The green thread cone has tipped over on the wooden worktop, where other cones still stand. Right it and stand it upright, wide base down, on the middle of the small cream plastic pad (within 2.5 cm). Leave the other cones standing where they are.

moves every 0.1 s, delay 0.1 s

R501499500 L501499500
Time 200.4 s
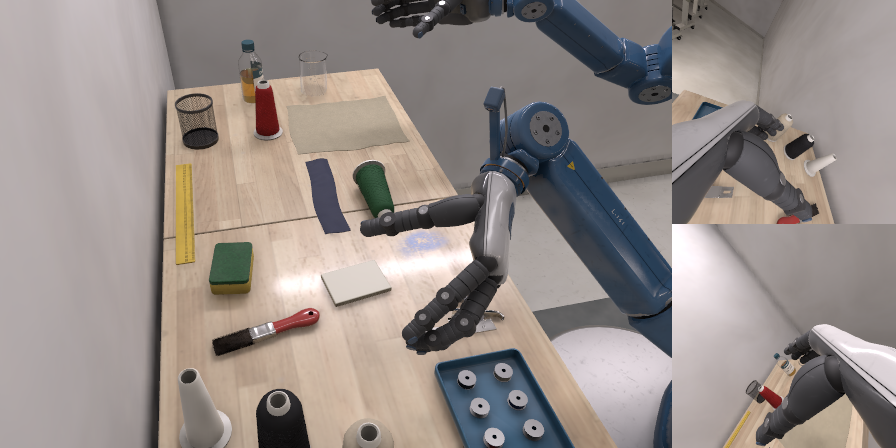C541 R534608542414526456454497589136t521485675i530648677m506649678r482650673l460647646e693653564 L518629372409538481472479594136t521515675i530352677m506351678r482350673l460353646e640666364

R501498498501499499500t500503501i500497501m500496500r500496500l500497501 L500497498
R501498495504499499500t500507501i500493501m500493500r500493500l500495503 L499494496500499500500
R499498490508498497500t500510501i500490501m500490500r500491500l500494503 L498490492500497500500
R498498484511496494500t500510500i500490500m500490500r500490500l500494503 L496485486500496500500
R497498480513494493500t500510500i500491500m500490500r500490500l501494503 L494482480500495500500e480503511
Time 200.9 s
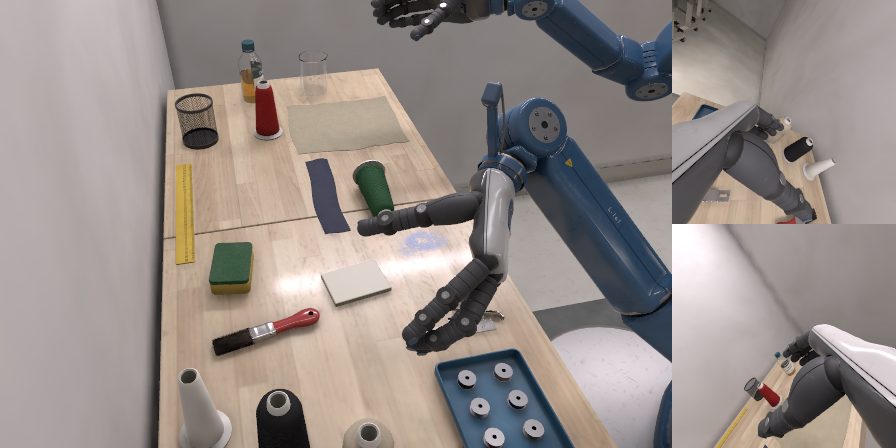C541 R534608539416533457452492587124t521494677i530638678m506640678r482641673l461639650e691652566 L517626370410538479469479593136t521515675i530352677m506351678r482350673l460353646e638666365

R497499478515493493500t500510500i500491500m500490500r500490500l500496502 L495480475500493500500e480505522
R497501477516493493500t500505500i500496500m500495500r500495500l500495502 L497481472500492500500
R497502477516494492500t500504500i500496500m500496500r500496500l500496502e476482516 L499482470500492501500
R497503475515494492500t500505500i500499500m500499500e473482514 L500484469500491501500
R497503474515493492500t500513500i500495500m500497500 L501485469500491501500e481502515
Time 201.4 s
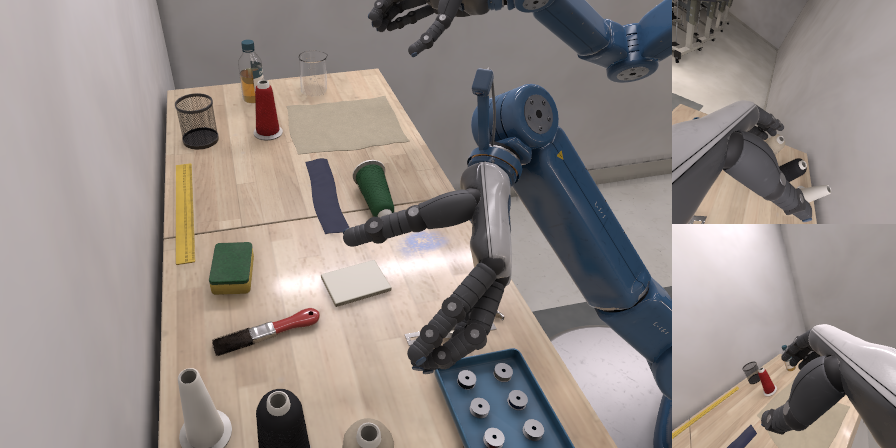C541 R532611528426554460442477578103t521504677i530629678m506629678r482630673l461631654e680644574 L515617356413538469459479589136t521515675i530352677m506351678r482350673l460353646e627667370

R496505474515493492500t500501500i500501500m500499500 L503486469499491500500e484503521
R496506474515493492500t500496500i500501500 L505488469499491500500e486500509
R497507473516493492500t500493500i500501500 L508489468499491501500e488497497
R497507472516493492500 L509490467500491501500e488498500
R496507472515493492500 L511491468500491500500e488501515
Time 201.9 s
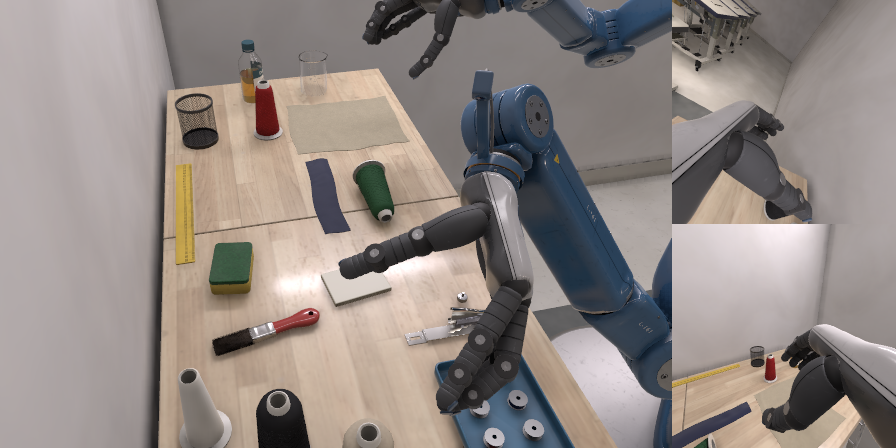C541 R530616513440576473428465560099t521506677i530627678m506627678r482628673l461629654e665636577 L517610336419538455445479581136t521515675i530352677m506351678r482350673l460353646e620667373

R496509472515494492500 L512493469499491500500e490501514
R496510473515494492500 L513495472499491500500e494500502
R497510472515493492500 L514496473500491501500e496498495
R497510472515493493500 L514497477500493501500e498498495
R497510472515494493500 L512498483499494500500e499499496
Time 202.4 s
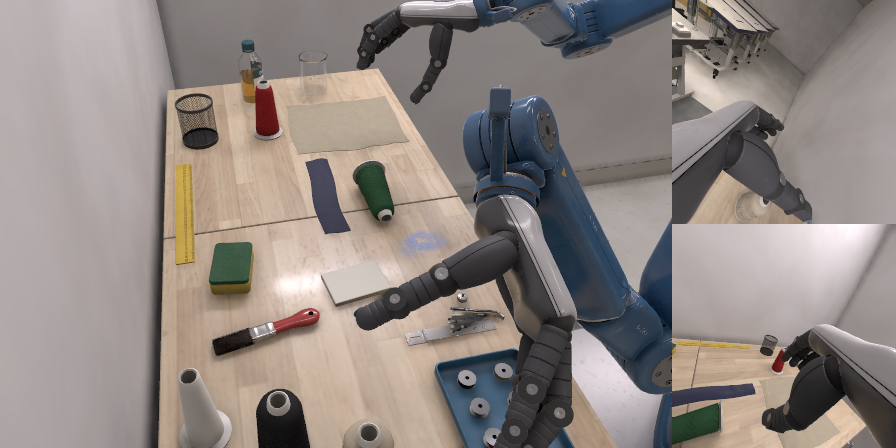C541 R528623499455589491417461540100t521506677i530627678m506627678r482628673l461629654e647629573 L523608319427538444434478572136t521515675i530352677m506351678r482350673l460353646e616667375

R497511473515494492500 L510498489499495500500e499500497
R497511474515494492500 L507498493
R497512474515494492500 L504499496
R497512474515494492500 L502499499500499500500
R497512475515493493500
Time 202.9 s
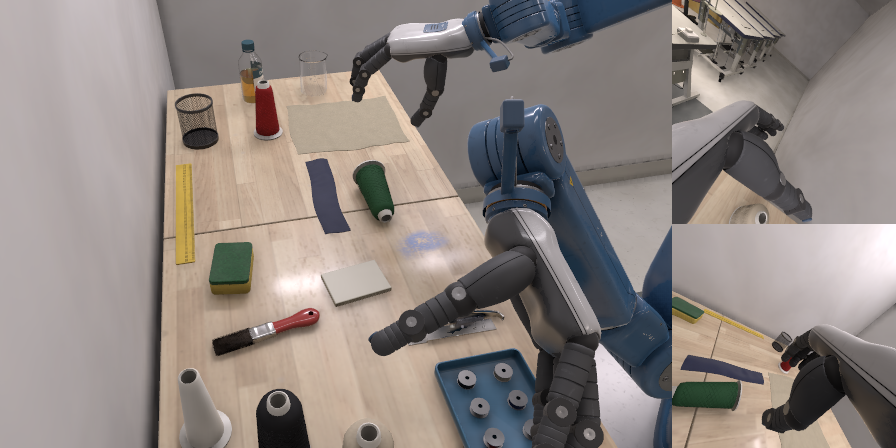C541 R526631485468594514408465519100t521506677i530627678m506627678r482628673l461629654e630621564 L526608314430538440430479568136t521515675i530352677m506351678r482350673l460353646e617667374

R497511476515493493500
R498511476515494493500
R498511476515494493500e474483476 L502498500
R498511478515494493500e474477479
R499511480515494492500e475476479
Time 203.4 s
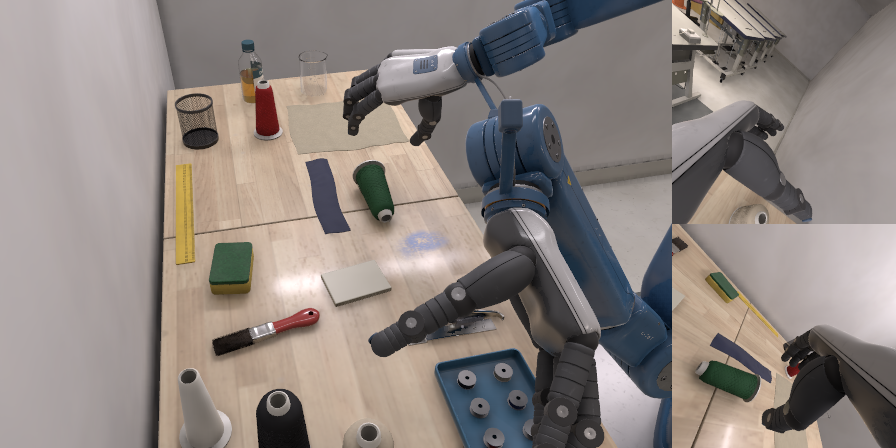C541 R524638473478589539403476499100t521506677i530627678m506627678r482628673l461629654e616614551 L526608314430538439430479568136t521515675i530352677m506351678r482350673l460353646e617667374

R499511481514494492500e478481476
R499510482514494493500
R499508483514494493500
R500508485514494493500
R500506489511495495500
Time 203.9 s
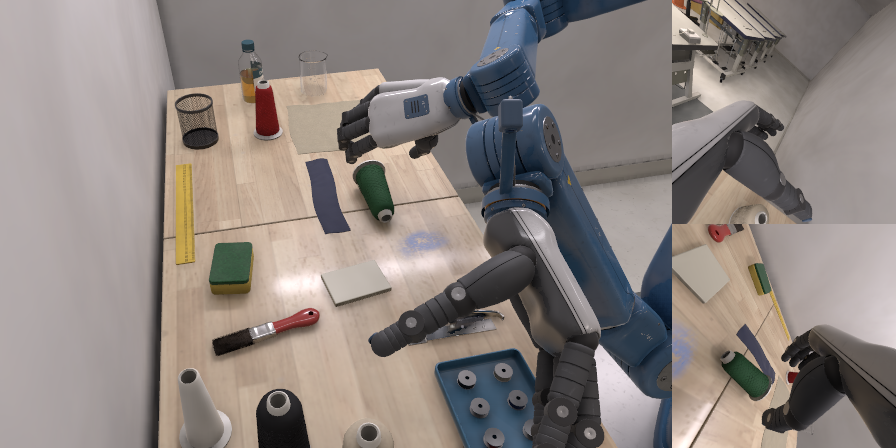C541 R523644464485577561402493484100t521506677i530627678m506627678r482628673l461629654e604604538 L526608314430538439430479568136t521515675i530352677m506351678r482350673l460353646e617667374

R500503493507496497500
R501501497503498498500
hold
hold
hold
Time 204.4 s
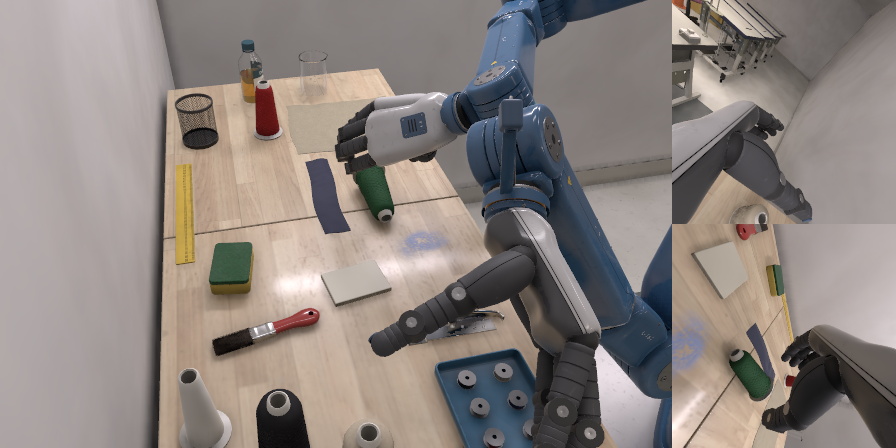C541 R522645462485572568402500479100t521506677i530627678m506627678r482628673l461629654e601601532 L526608314430538439430479568136t521515675i530352677m506351678r482350673l460353646e617667374

R502499500
hold
R503498500 L503498500
R503498500
hold
hold
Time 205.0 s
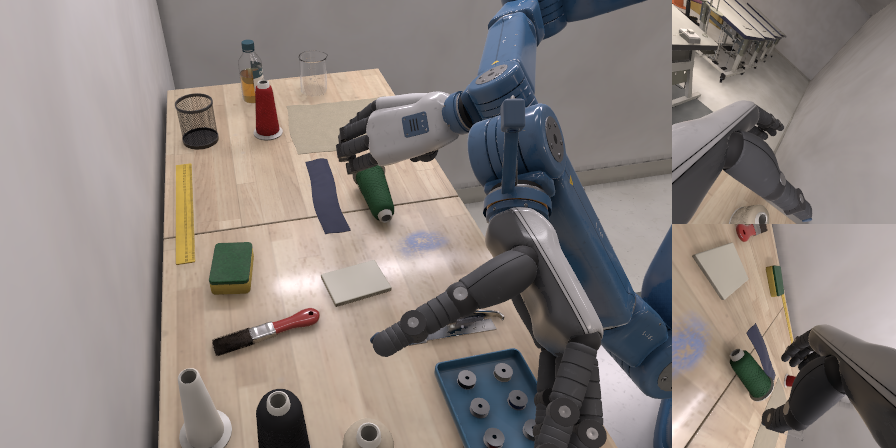C541 R523645462485572568402500479100t521506677i530627678m506627678r482628673l461629654e601601532 L527608314430538439430479568136t521515675i530352677m506351678r482350673l460353646e617667374

R501500500i500501500l499500500
R500504500t500504500i500498500m500496500r500496500l499496501
R499510500t500505500i500496500m500495500r500495500l500496500
R497517498t500505500m500495500r500495500e505513493
R496522497t500504500i500496500m500495500r500495500e508521490
R496524498t500504500i500496500m500495500r500495500e509522491
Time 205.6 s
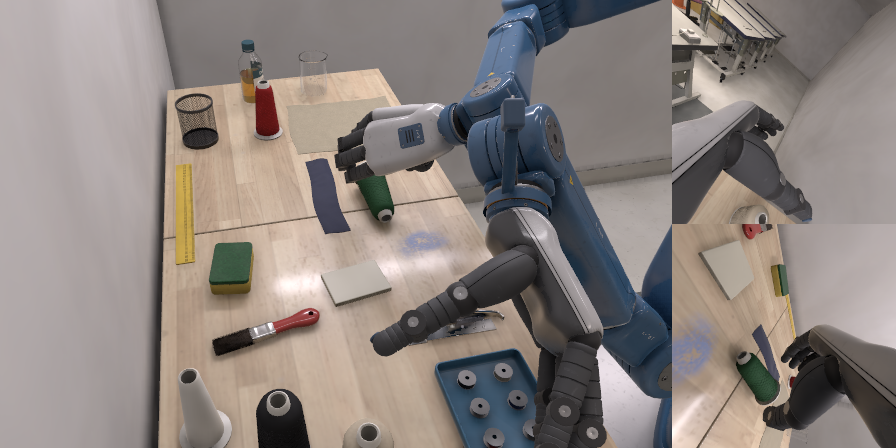C541 R521651461486572568402500479090t522511677i530623678m506622678r482623673l462619657e602604531 L527607314430538439430479568136t521515675i530352677m506351678r482350673l460353646e617667374

R497523500t500504500i500496500m500495500r500495500e511523492
R498519502t500504500i500496500m500495500r500495500l498509497e512523494
R499515504t500504500i500496500m500495500r500495500e510517497 L502498501
R500510503t500504500i500496500m500495500r500495500
R501506502t500504500i500495500m500495500r500495500
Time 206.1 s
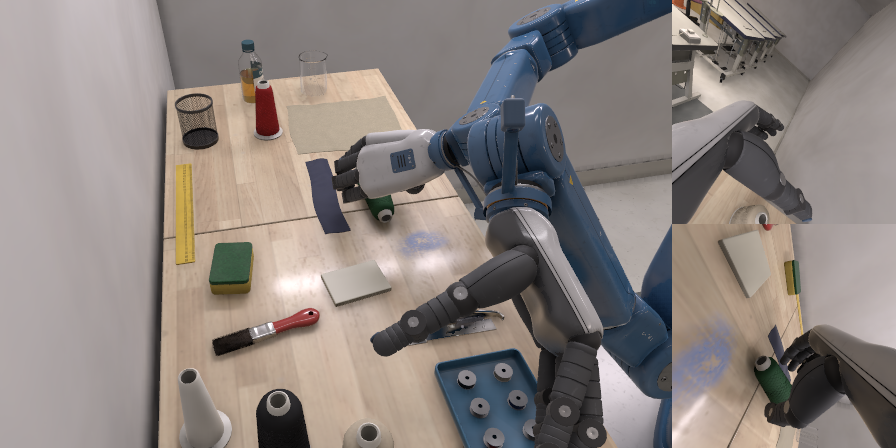C541 R519662462486572568402500479077t522517677i530617678m506614678r482614673l462622656e608615527 L527607314430538439430479568136t521515675i530352677m506351678r482350673l460353646e617667374

Rt500504500i500495500m500495500r500495500
Rt500504500i500495500m500495500r500495500
Rt500504500i500495500m500495500r500495500
Rt500504500i500494500m500495500r500495500
Rt500504500i500494500m500495500r500495500
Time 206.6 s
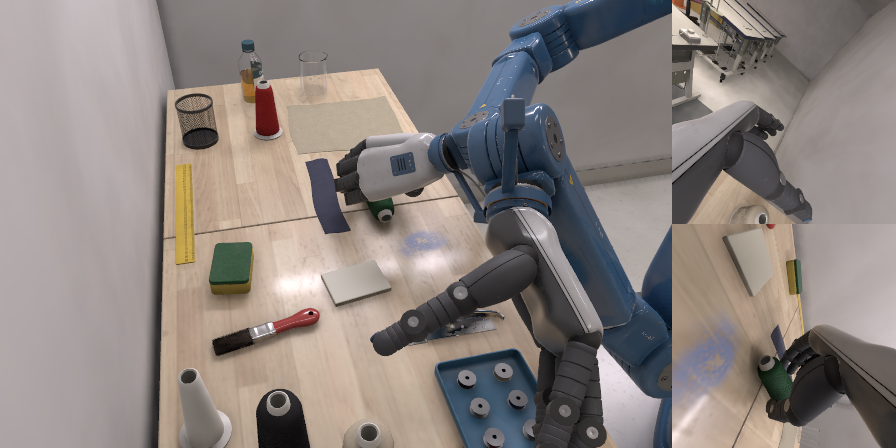C541 R519664462485572568402500479062t522523677i530609678m506605678r483606673l462622656e608616527 L527607314430538439430479568136t521515675i530352677m506351678r482350673l460353646e617667374

Rt500504500i500494500m500495500r500495500
Rt500504500i500494500m500495500r500495500
Rt500504500i500494500m500495500r500495500
Rt500499500i500494500m499500500r500495500
Ri500494500m500501500r500495500
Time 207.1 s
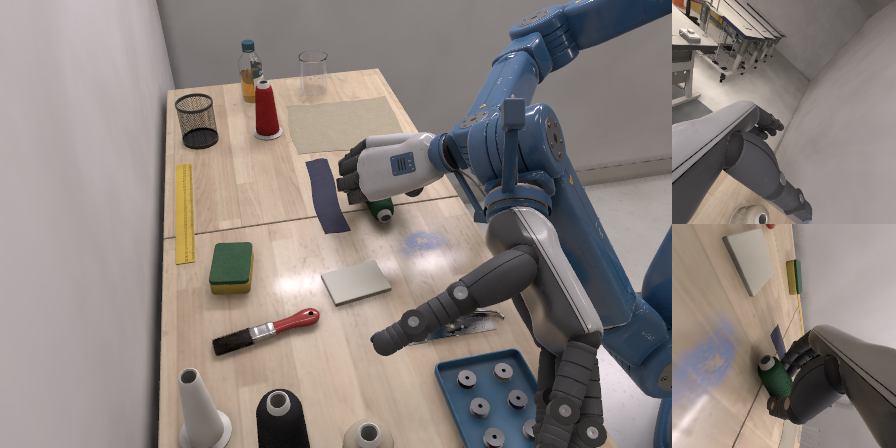C541 R519664462485572568402500479051t522527677i530599678m506599678r483598673l462622656e608616527 L527607314430538439430479568136t521515675i530352677m506351678r482350673l460353646e617667374

Rt500510499i500495499m500497499r500496500
Rt501521496i500492497m500494498
Rt502529494i500489497m500492498l499505499
Rt502526494i500487497
Ri499486497m501491498r500498500
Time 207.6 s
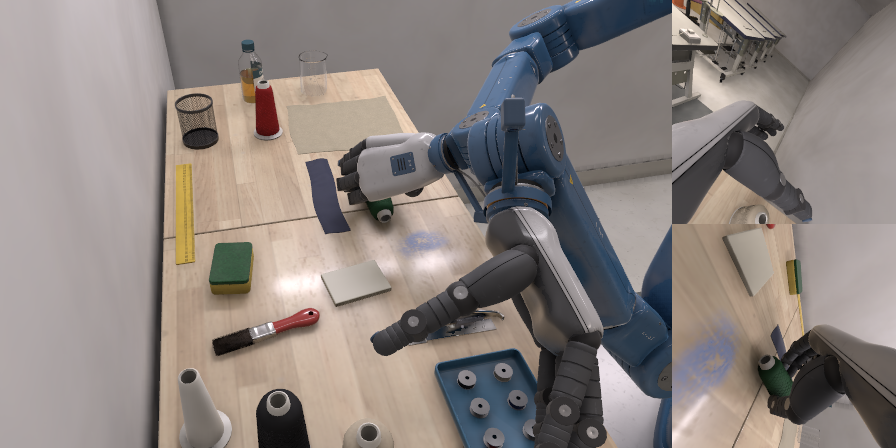C541 R519664462485572568402500479047t522530676i530598678m505599678r483593673l461626655e608616527 L527607314430538439430479568136t521515675i530352677m506351678r482350673l460353646e617667374

Rl500499500
Ri499485496
hold
R501499501
R501498501
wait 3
R501491499
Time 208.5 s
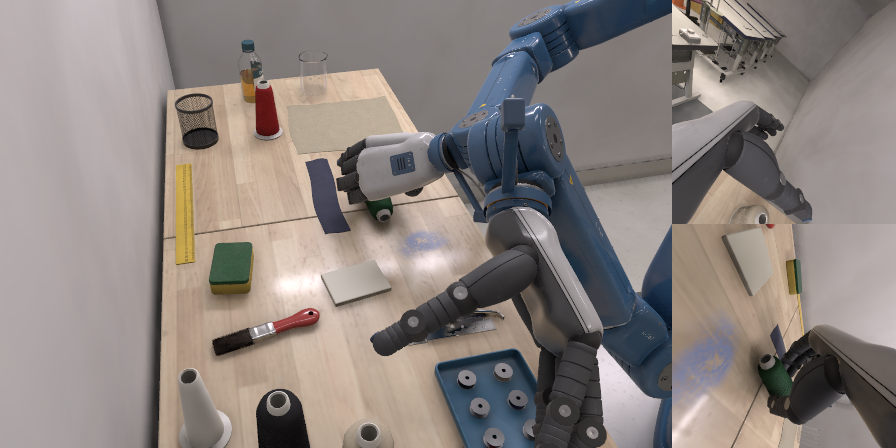C541 R519663462485572568402500479047t522530676i530598678m506598678r483591673l461625655e608616527 L527607314430538439430479568136t521515675i530352677m506351678r482350673l460353646e617667374

R500483498498500500500
R499476495492502501500
R499472492486504501500e498497502
R498473489483504501500e494489505
R497476486482504502500e491481508
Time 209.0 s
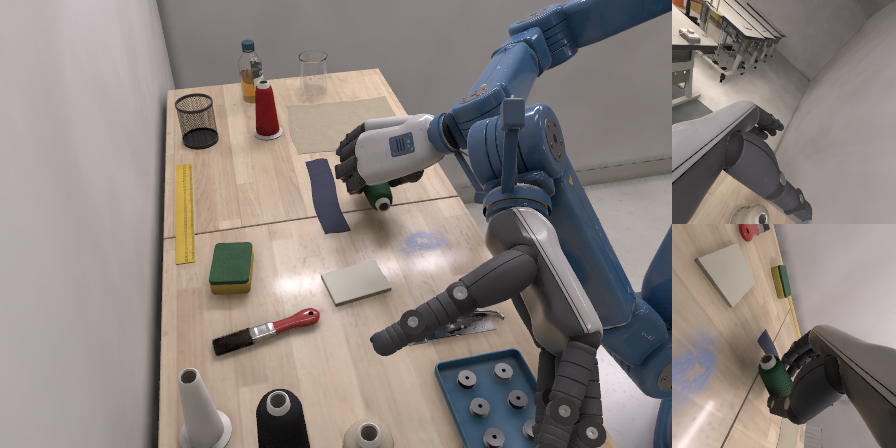C541 R519655459487579560402497482047t522530676i530598678m506598678r483591673l461625655e608615529 L527607314430538439430479568136t521515675i530352677m506351678r482350673l460353646e617667374

R497480485482505502500e490478509
R497483485482505501500e490478510
R497485485482505501500e492479511
R497486485481505502500e494480512
R497488485481505502500e495481512
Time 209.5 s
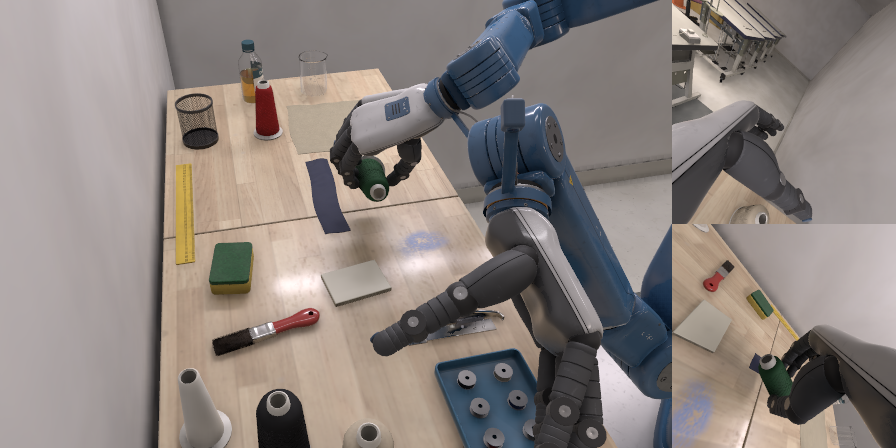C541 R516646450488594531401490493047t522530676i530598678m506598678r483591673l461625655e603604534 L527608314430538439430479568136t521515675i530352677m506351678r482350673l460353646e617667374

R497490485481505502500e496482512
R497491484481504502500e496483511
R497492484481504502500e500495508
R497494485481505501500t500524495m500491497l500499500e504505506
R497495484481505501500e504503506
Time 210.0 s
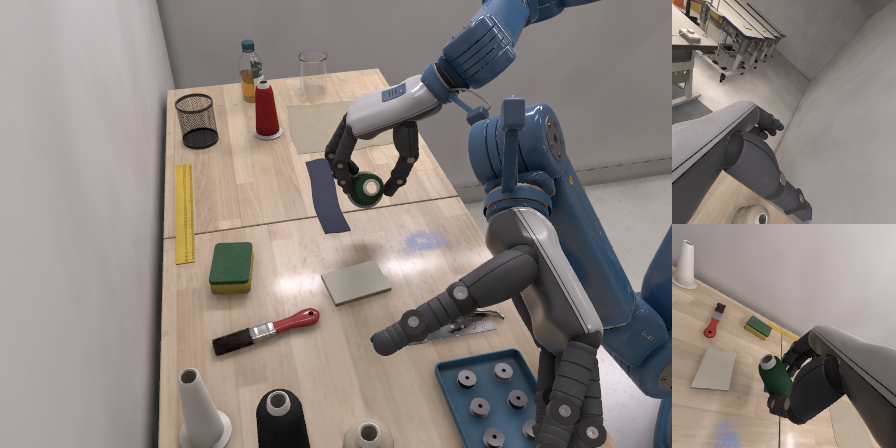C541 R514642439487599498401487506047t522530676i530598678m506598678r483591673l461625655e602596541 L527608314430538439430479568136t521515675i530352677m506351678r482350673l460353646e617667374

R497496484481504502500e503502506
R498496484482504503500e503502506
R498498484482505502500e506511503
R498499484481505502500e509519500
R498501484481505502500e508516501
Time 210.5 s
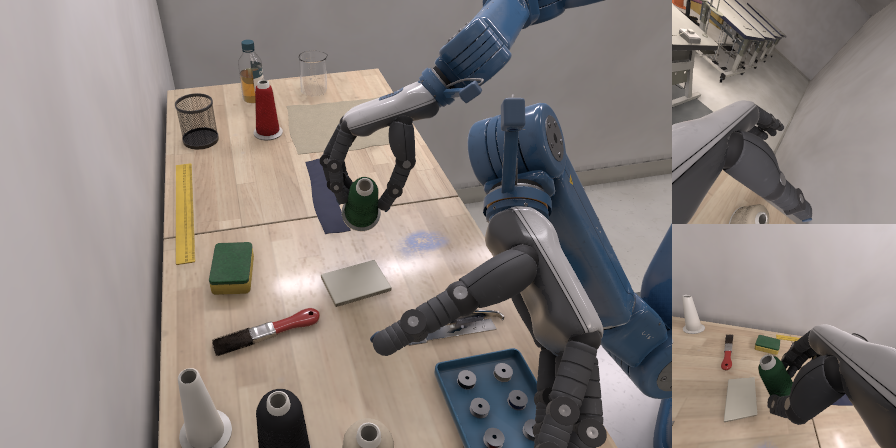C541 R511640428483592466402489519047t522529676i530598678m506598678r483591673l461624655e604599544 L527607314430538439430479568136t521515675i530352677m506351678r482350673l460353646e617667374

R498502484481505502500e508516500
R498504484481505502500e512526496
R498505484482505502500e512525495
R499507486482505502500e511521495
R499509487483504502500e513525493
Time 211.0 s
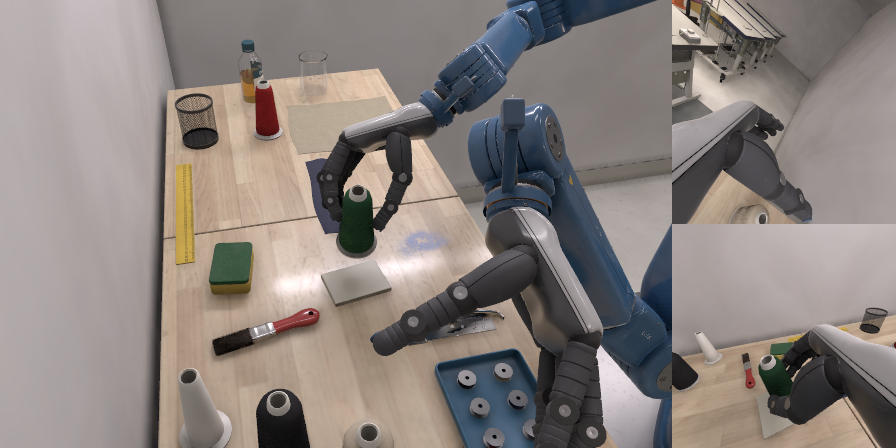C541 R509641417477575438405496530047t522530676i530598678m505598678r483591673l461624655e609609543 L527607314430538439430479568136t521515675i530352677m506351678r482350673l460353646e616667374

R500509491488503502500e513525491
R501507494493502501500e509519491
R501504497e505510494
R502501499499501501500e501504497
hold
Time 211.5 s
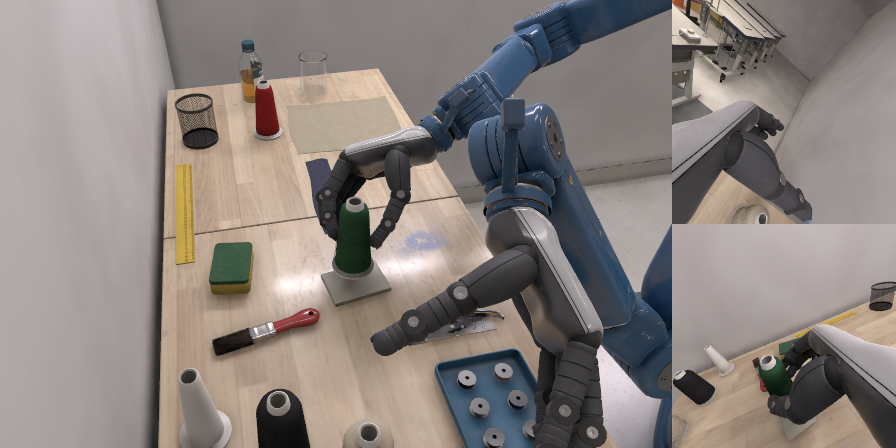C541 R508644412473561426406501535047t522530676i530598678m505598678r483591673l461624655e614619540 L527607314430538439430479568136t521515675i530352677m506351678r482350673l460353646e617667374

hold
R502503500501500499500
R503508499503500498500
R503512499503500498500
R503514499
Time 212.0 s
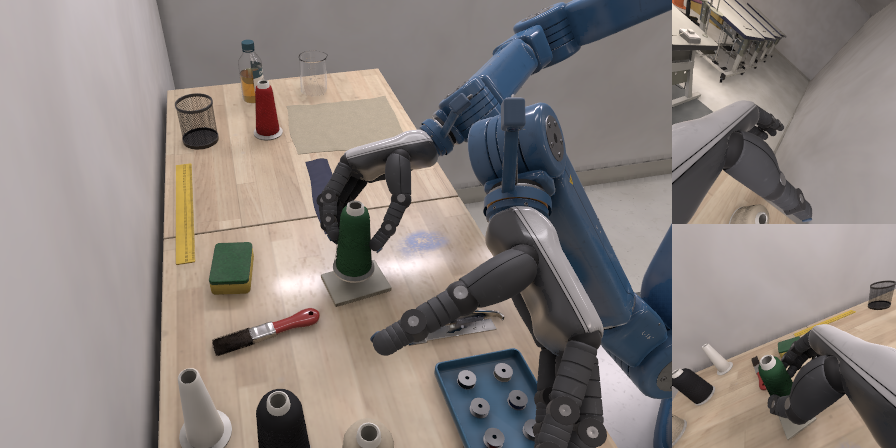C541 R508646411473563427407501536047t522530676i530598678m505598678r483591673l461624655e614619540 L527607314430538439430479568136t521515675i530352677m506351678r482350673l460353646e616667374

R503513500
R502510500e501502497
R502506501
R501503501
hold
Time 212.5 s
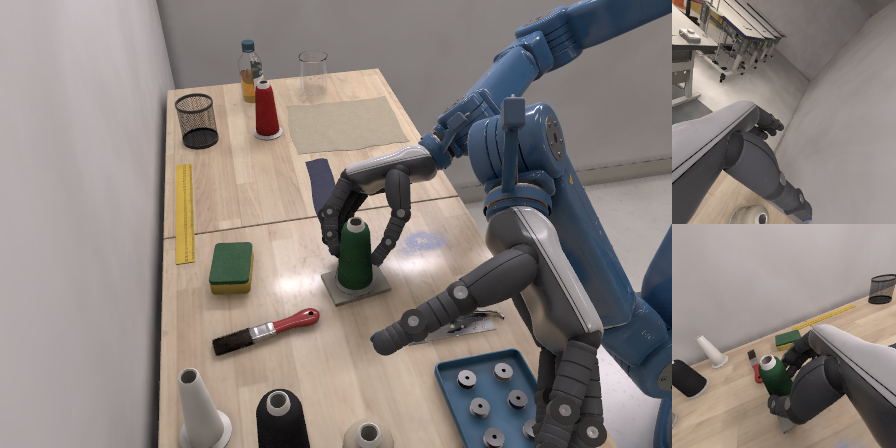C541 R509653411473564428407501536047t522530676i530598678m505598678r483591673l461624655e615621539 L527607314430538439430479568136t521515675i530352677m506351678r482350673l460353646e617667374

hold
R502500500
R502501500
R502502500
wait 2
R501501500t500512498i500493499m500495499
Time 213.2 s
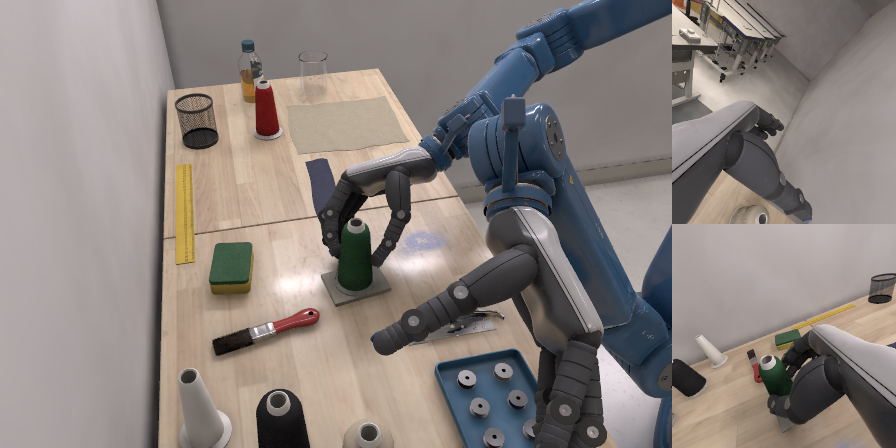C541 R509654411473564428407501536047t522529677i530598678m506598678r483591673l461624655e616622538 L527607314430538439430479568136t521515675i530352677m506351678r482350673l460353646e617667374

R501500500t499500500i500499500m500499500
Rt500499500i500501500m500501500r500501500l500501500
R502500500
R503497502i500501500m500501500r500502500
R504494505t500499500i500501500m500501500r500502500l500501500
R505489510t500496500i500505500m500506500r500505500l500503499
R506483514t499492500i500512500m500511500r500512500l500507498
R508475518t499491500i500513500m500512500r500515500l500510496e498486519
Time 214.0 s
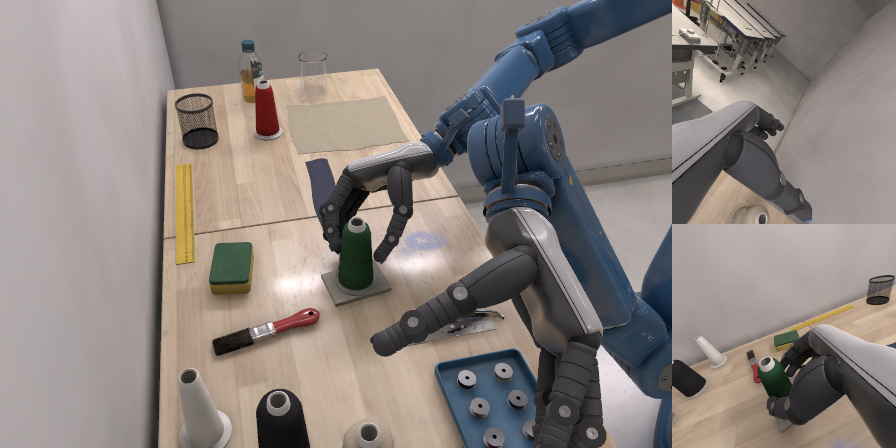C541 R510652413473564428407501536054t522526677i530601678m506602678r483595673l461627655e616621541 L527608314430538439430479568136t521515675i530352677m506351678r482350673l460353646e617667374

R509470521t500490500i500511500m500511500r500516500l500510496e497482523
R509465523t500490500i500509500m500510500r500516500l500509496e498480525
R510462523t500490500i500509500m500510500r500514500l500508496e499479525
R510461523t500490500i500510500m500510500r500513500l500507496e499477524
R509464521t500492500i500509500m500509500r500509500l500505497e499478522
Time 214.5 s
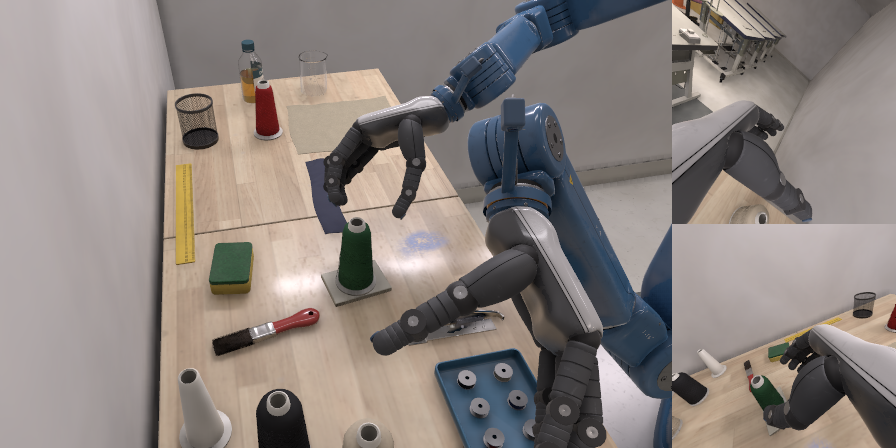C541 R514636425472564428407501536089t521510677i530620678m505620678r483621673l461642649e617613554 L527607314430538439430479568136t521515675i530352677m506351678r482350673l460353646e617667374

R507473515t500496500e499483516
R505482510t500499500
R503492505t500501500l499503499
Rl499502499
R501498500l499500500
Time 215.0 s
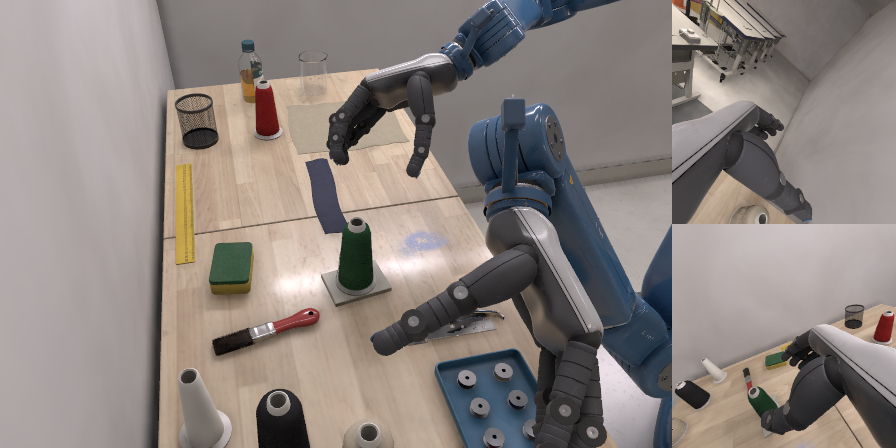C541 R517624432473564428407501536104t521503677i530629678m505629678r483629673l461644647e617606561 L527607314430538439430479568136t521515675i530352677m506351678r482350673l460353646e617667374

hold
Rl500498501
R502499500
Rl500498501
Rl500498501
R502499500l500498501
Rl500498501
Rl500498501
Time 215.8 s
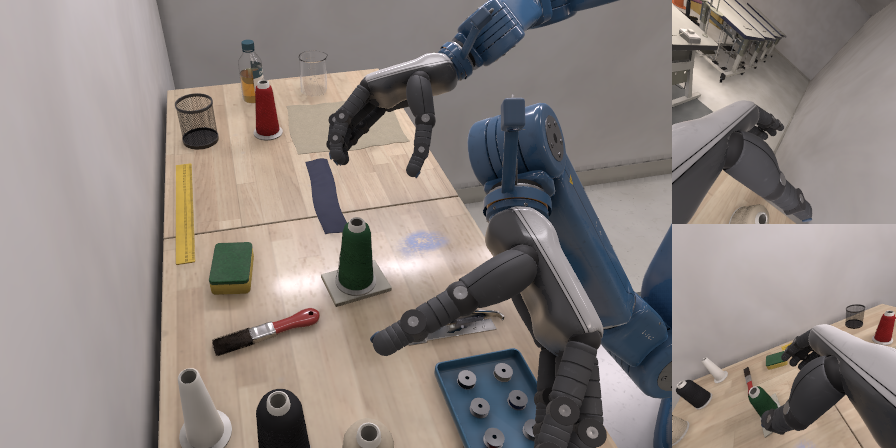C541 R517624432473564428407501536104t521504677i530629678m505629678r483629673l460641649e617606562 L527607314430538439430479568136t521515675i530352677m506351678r482350673l460353646e617667374

Rl500498501
Rl501498501
Rl501498501
Rl500498501
Rl500498501
Rl500498501
Rl500497501
Rl500497501
Rl500498501
Rl500497501
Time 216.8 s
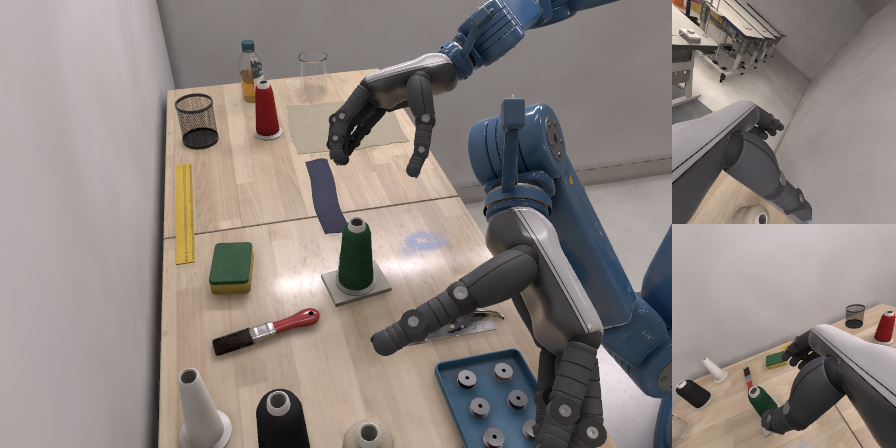C541 R517624432473564428407501536104t521504677i530629678m505629678r483629673l461634652e617606562 L527607314430538439430479568136t521515675i530352677m506351678r482350673l460353646e617667374

Rl500498501
hold
hold
hold
hold
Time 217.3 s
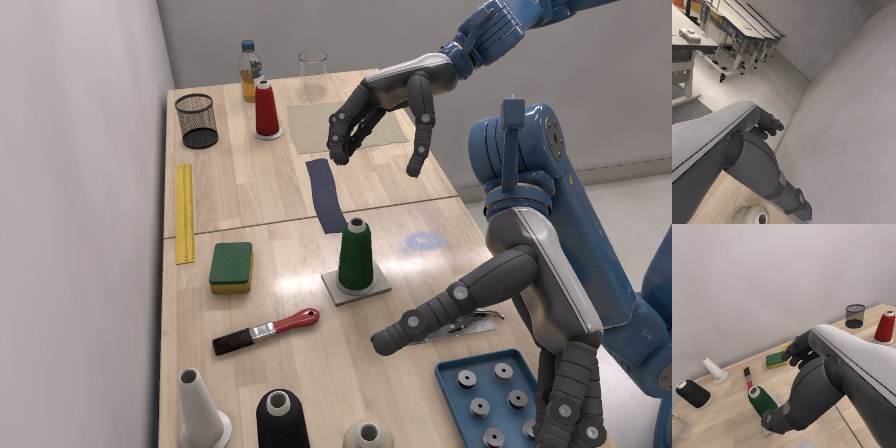C541 R517624432473564428407501536104t521504677i530629678m505629678r483629673l461632653e617606562 L527607314430538439430479568136t521515675i530352677m506351678r482350673l460353646e617667374

done
